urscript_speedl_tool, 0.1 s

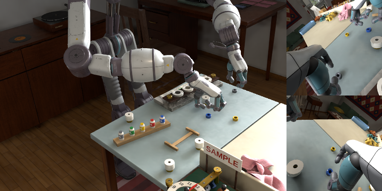R 242 854 1297, 0 100 0, 89 -1 -45, 19, tips 24 31 133, 26 86 135, 8 54 93. L 409 854 1513, -1 100 0, -39 0 92, 19, tips 24 -30 133, 25 -86 135, 8 -55 93. Base. Camera 1673, -3 51 86, 100 6 0

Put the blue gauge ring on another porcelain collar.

speedl(in_tool([-0.008, -0.003, 0.072, 0.00, 0.00, 0.00]), a=5) # right
rq_move(216) # right
set_thumb([0.000, 0.000, 0.000]) # right
set_index([0.000, 0.000, 0.000]) # right
set_middle([0.000, 0.000, 0.000]) # right
speedl(in_tool([0.000, 0.000, 0.000, 0.00, 0.00, 0.00]), a=5) # left
rq_move(213) # left
set_thumb([0.000, 0.000, 0.000]) # left
set_index([0.000, 0.000, 0.000]) # left
set_middle([0.000, 0.000, 0.000]) # left
set_base([0.000, 0.000, 0.00])
